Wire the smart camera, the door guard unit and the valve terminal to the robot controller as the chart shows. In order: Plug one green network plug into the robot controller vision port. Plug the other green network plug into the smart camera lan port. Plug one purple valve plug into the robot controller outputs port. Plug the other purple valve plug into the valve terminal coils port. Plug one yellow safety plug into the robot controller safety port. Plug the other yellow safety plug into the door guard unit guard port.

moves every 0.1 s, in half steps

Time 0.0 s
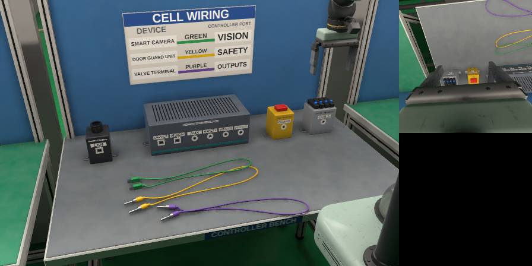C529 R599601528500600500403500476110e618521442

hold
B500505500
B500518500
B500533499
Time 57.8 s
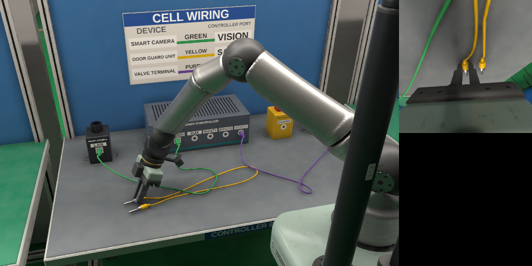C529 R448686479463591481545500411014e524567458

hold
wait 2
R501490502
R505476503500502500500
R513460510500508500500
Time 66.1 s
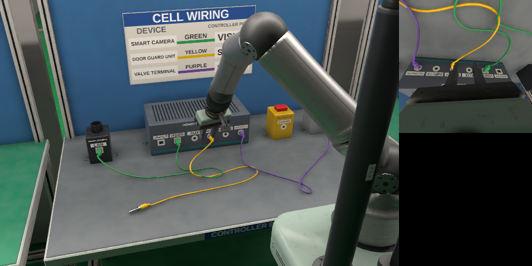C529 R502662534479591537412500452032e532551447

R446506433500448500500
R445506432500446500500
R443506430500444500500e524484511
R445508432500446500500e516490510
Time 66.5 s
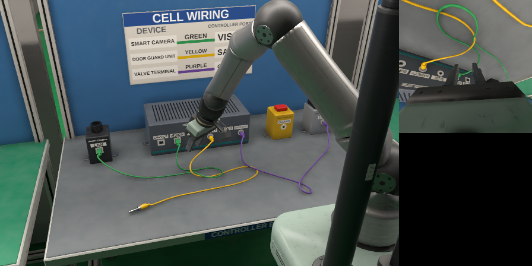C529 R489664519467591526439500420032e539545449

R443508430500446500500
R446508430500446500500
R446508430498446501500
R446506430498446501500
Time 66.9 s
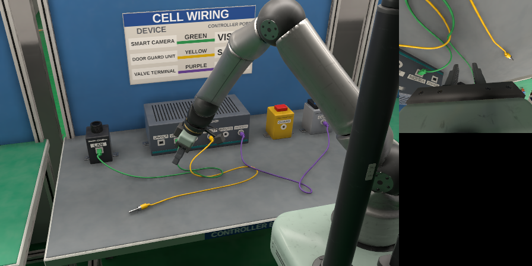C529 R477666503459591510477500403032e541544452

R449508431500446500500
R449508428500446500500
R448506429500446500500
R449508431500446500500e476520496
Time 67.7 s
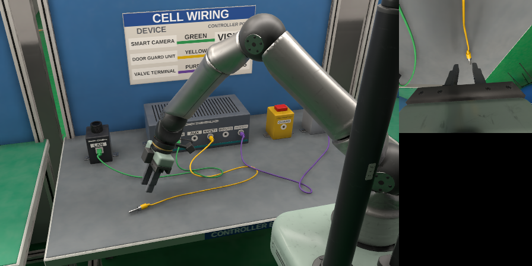C529 R456672474462591481545500411032e532552452

R476524468500492500500
R486518480
R494508492
hold
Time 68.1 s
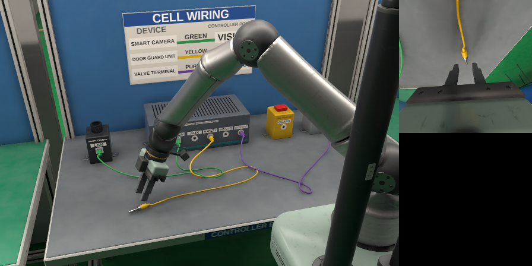C529 R453675470463591480547500412032e529555451

hold
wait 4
R500506500
R500514500
R498524501500498500500
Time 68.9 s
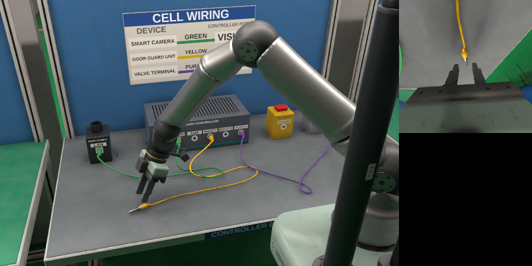C529 R453676471463591480547500412032e529556452

R498532501
R499536498500498500500
R500534497500496500500
R500526500
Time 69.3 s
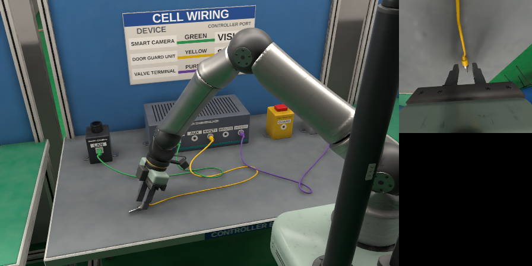C529 R453684470463591479549500413032e526561455

R501516502
R500508500
hold
hold
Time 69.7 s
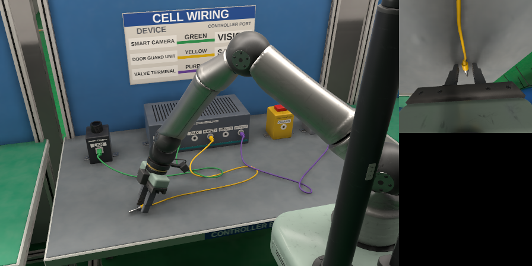C529 R453686471463591479549500413032e526563456

R500498500500500500468
hold
hold
hold
hold
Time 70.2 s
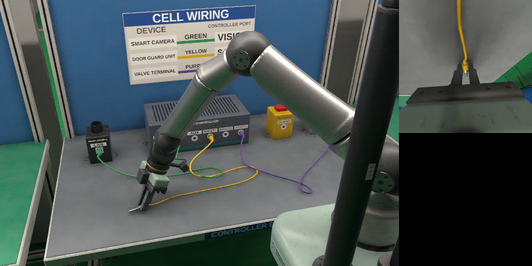C529 R453686471463591479549500413014e526563456

hold
R502490499
R505476503
R517458512500506500500
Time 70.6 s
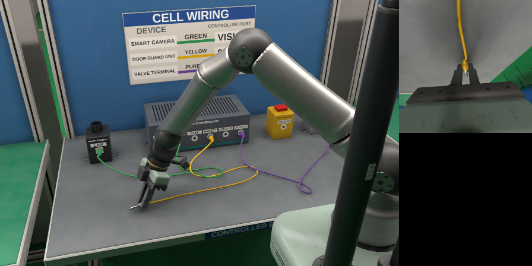C529 R454682471463591480549500413014e527561456

R532446520500512500500e531454485
R553442534500520500500
R573446546499528498500
R591458558499536498500
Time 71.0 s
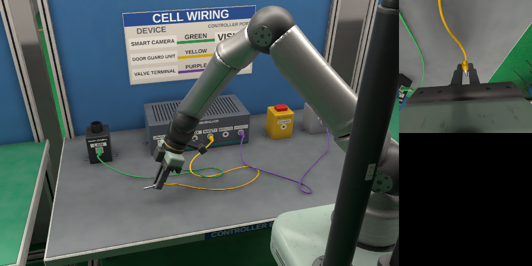C529 R467670480460591486532500405014e537549454

R598470565500542500500
R602484566500544500500e559462509
R605494567500544500500e553470511
R607498565500544500500
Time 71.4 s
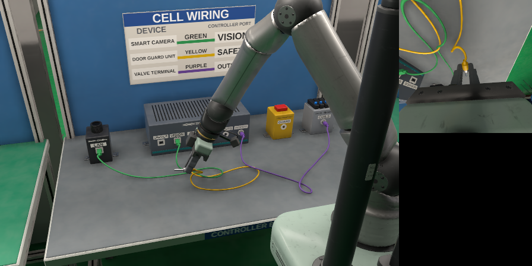C529 R487667492457590499503500400014e551540456

R609500569499546498500
R609500569499546498500
R606500568502544499500
R608500567502544499500e544490513
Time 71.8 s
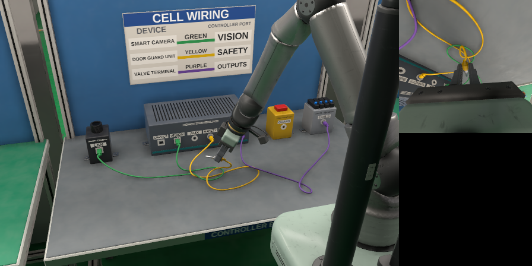C529 R515667509460590515464500407014e563536461

R608500567500546500500e537492511
R608500567500546500500e537494514
R611500567500544500500
R611500567499544498500
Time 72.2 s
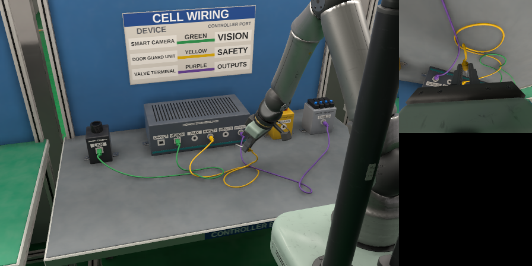C529 R539667524468591528435500424014e572535465

R611498567499546498500
R611498567502546499500
R612498566502546499500
R610500566500544500500
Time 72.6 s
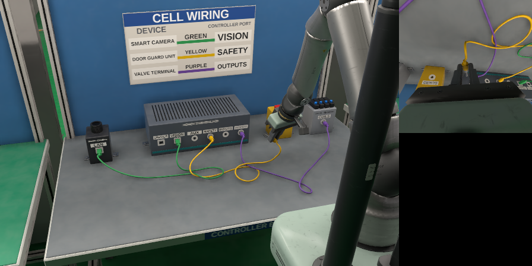C529 R564666539480591537412500452014e578536469

R603502564500542500500
R586508559500536500500
R564516554502528499500e492526535
R536526545502518499500e490530536
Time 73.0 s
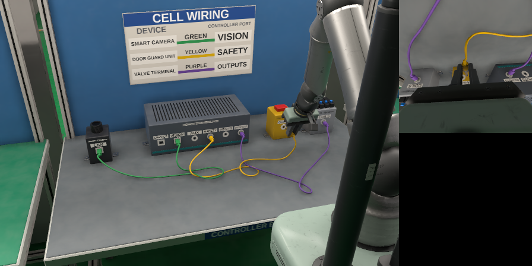C529 R581669551489591541403500475014e579540476

R513530536e496530534
R502524524500502500500e500522526
R498516514
R498508507
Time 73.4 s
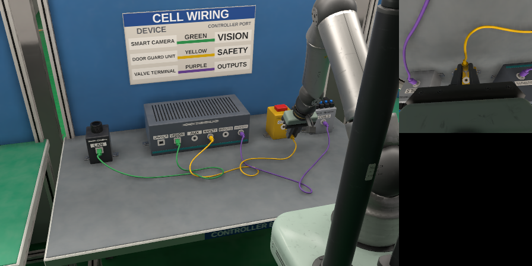C529 R582674556490591541403500477014e578546482

hold
hold
hold
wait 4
R499500511
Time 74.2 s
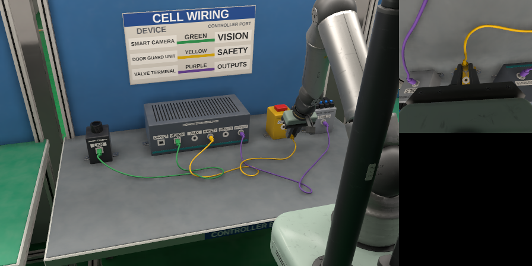C529 R581674557490591541403500477014e578546482

R497500525
R495502532
R495500535
R494498533
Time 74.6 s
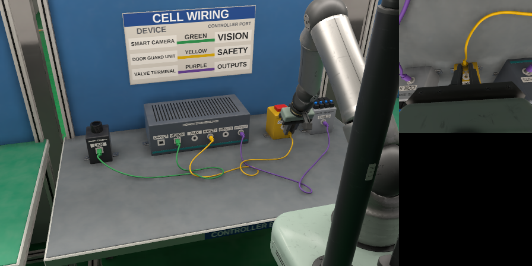C529 R580674564490591541403500477014e574549484

R494498533
R491500533
R491500533
R491500530
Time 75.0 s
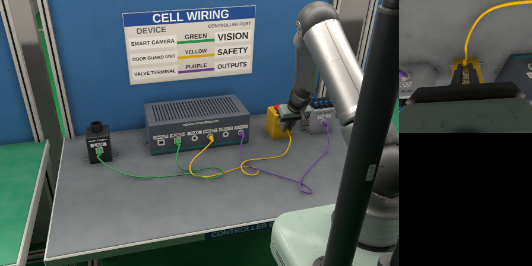C529 R579674569490591540403500477014e570553486

R491500533
R494500521
hold
hold
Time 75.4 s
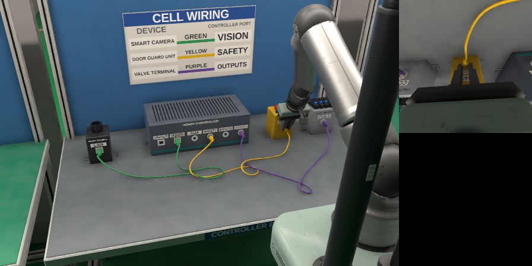C529 R579674571490591540403500477014e569555487

R497500505
R499500498
R499500496503500500500
hold
